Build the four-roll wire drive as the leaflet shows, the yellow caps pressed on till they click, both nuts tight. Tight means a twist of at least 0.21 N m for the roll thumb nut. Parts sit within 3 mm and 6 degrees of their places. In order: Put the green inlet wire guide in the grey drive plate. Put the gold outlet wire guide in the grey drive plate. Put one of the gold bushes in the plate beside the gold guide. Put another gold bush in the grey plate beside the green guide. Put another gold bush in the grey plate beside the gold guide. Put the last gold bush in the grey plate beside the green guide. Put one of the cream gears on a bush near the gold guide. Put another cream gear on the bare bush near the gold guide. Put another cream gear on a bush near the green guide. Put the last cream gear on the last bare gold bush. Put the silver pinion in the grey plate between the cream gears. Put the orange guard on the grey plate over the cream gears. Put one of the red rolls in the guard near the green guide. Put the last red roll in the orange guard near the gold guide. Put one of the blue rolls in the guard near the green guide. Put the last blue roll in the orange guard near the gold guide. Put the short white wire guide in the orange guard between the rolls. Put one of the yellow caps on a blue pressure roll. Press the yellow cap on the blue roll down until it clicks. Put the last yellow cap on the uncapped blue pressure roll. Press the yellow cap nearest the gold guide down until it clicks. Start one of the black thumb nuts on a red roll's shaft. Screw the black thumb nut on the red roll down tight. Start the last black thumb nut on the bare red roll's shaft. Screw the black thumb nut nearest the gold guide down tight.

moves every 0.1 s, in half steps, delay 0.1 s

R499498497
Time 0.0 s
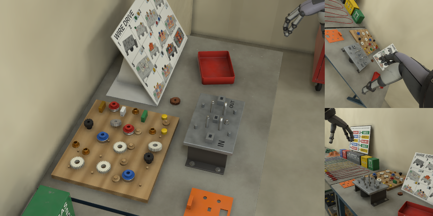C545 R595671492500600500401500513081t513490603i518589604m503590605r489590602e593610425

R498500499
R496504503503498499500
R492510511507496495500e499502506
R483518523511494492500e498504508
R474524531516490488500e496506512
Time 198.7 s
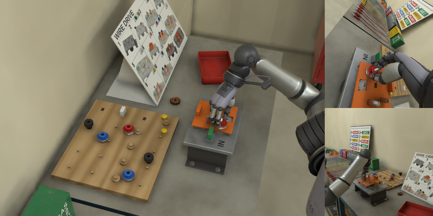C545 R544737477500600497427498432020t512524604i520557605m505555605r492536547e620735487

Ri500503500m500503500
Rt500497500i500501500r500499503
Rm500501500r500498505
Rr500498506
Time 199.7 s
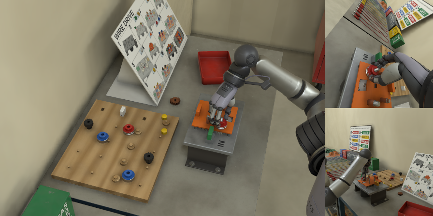C545 R544737477500600497427498432028t513519604i520559605m506559605r492534555e620735487

R498456499t500496500i500504500m500504500
R488442501t500495500i500505500m500505500e465478522
R474444502t500496500i500504500
R446464507
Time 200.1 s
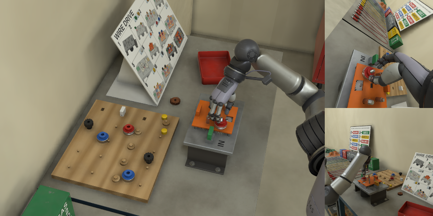C545 R544731477500600497427498432033t513517604i520562605m506562606r492534555e617732490

R418486513
R396504516502500501500
R383512519
R378520520
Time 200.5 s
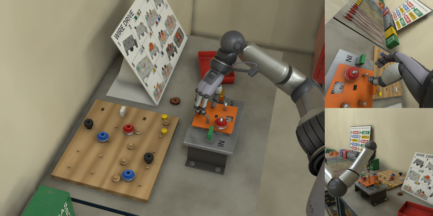C545 R531727480501600497427499432037t513515604i520564605m506564606r492534555e607725495

R377524522
R378530520504502502500
R379534521
R379538521
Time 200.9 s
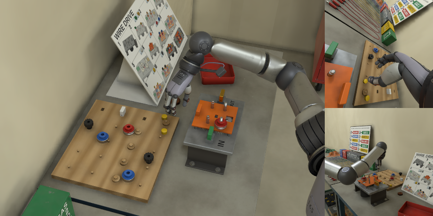C545 R512730483501600497427499432037t513515604i520564605m506564606r492534555e594712498

R381542522504500502500
R384546521
R388550522
R402554518
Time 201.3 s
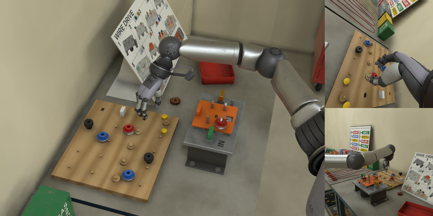C545 R489738488501600499427500432037t513515604i520564605m506564606r492534555e576698496

R423558513
R453558507
R478552504
R495534502
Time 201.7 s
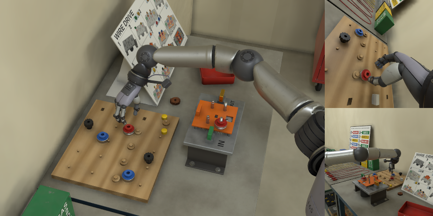C545 R474748490501600499427500432037t513515604i520564605m506564606r492534555e559695487

hold
hold
R501498498502500501500
hold
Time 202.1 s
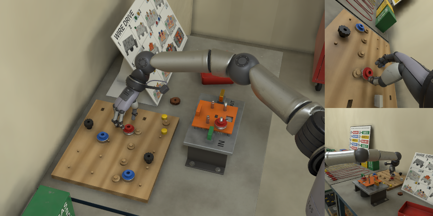C545 R473753491500600499427500432037t513515604i520564605m506564606r492534555e557696486

hold
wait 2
R504496497
hold
hold
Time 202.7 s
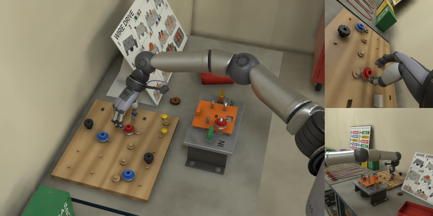C545 R473753491500600500427500432037t513515604i520564605m506564606r492534555e557696486

hold
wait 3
R503512499t500503500i500498500m500498500
R503526499t500508499i500496499m499495499r500500499
R503534499t500503500i500498500m500498500r500500501
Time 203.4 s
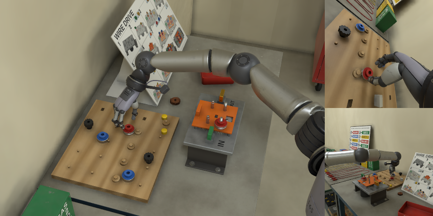C545 R473753491500600500427500432036t513515604i520564605m506564606r492534555e557696486

R503528499t501509499i499495500m500495499r500500499
R501516498t500498500i500500501m501500500r500500501
Rm500501500
R501500498t499495501i500502500m500502500
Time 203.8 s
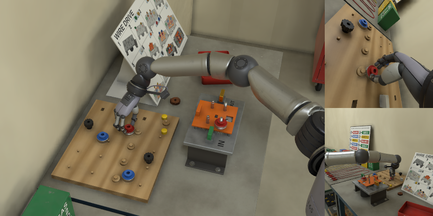C545 R473758491500600500427500432025t513522604i519559605m506560605r492534555e557698486

Rt500502500i500494499m499496500
Rt500504500m500495500
Rt500505500i500494500
Rt500504500i500497500m500496500
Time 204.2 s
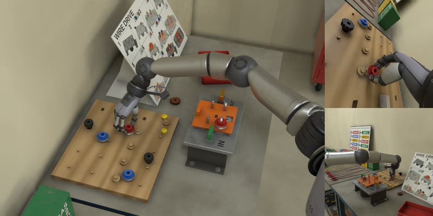C545 R473759491500600500427500432025t513520604i520557605m505558605r492534556e557698486

Rt500503500m500497500
Rt500504499i500498499m500498499r500500499
Rt501510497i499495498m500496498r500500497
Rt501513496i499494498m500495498
Ri499494498
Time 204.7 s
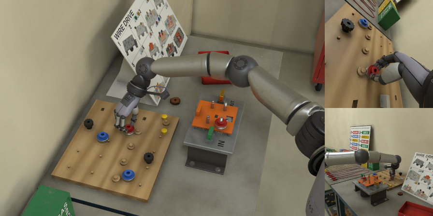C545 R473759491500600500427500432018t513524604i520554605m505554604r492534554e557698486

Rt501513496i499492498m500494498r500500498
Rr500500498
Rr500500498
Ri499492498r500500498
hold
R501494498r500500498
R501476498
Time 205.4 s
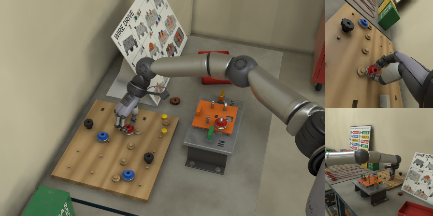C545 R473759491500600500427500432016t513525604i520554605m506553604r492534550e557698486

R505452498
R519426499r500501499
R537410499500496500500
R564412498500494500500t502514496i498491497m499494498r500501499
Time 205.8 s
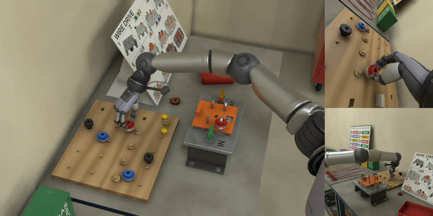C545 R474752491500600500427500432016t512525604i520554605m506553604r492534549e559696487

R589422500500492500500r500501499
R606436501500490500500
R614442500500488500500r500501499
R618450500498488499500
